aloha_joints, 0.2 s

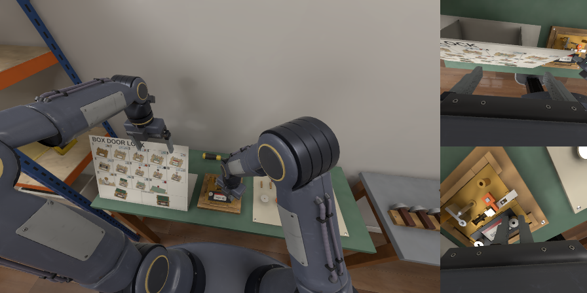R joints -51 52 -22 109 2 33 64, 374 15 910, 0 0 -100, -51 -86 0, 16. L joints 1 6 0 97 -21 77 3, 404 300 1152, 0 0 -100, 0 -100 0, 110. Torso joints 578. Base. Camera 51 13 1590, 66 10 -74, 14 -99 0
[0.019, 0.113, 0.000, 1.685, -0.358, 1.351, 0.061, 1.00, -0.884, 0.908, -0.390, 1.897, 0.036, 0.582, 1.113, 0.14, 0.578, 0.000, 0.000, 0.000]

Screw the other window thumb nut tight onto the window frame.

[0.019, 0.113, 0.000, 1.685, -0.359, 1.351, 0.061, 1.00, -0.882, 0.907, -0.389, 1.896, 0.033, 0.585, 1.108, 0.23, 0.578, 0.000, 0.000, 0.000]
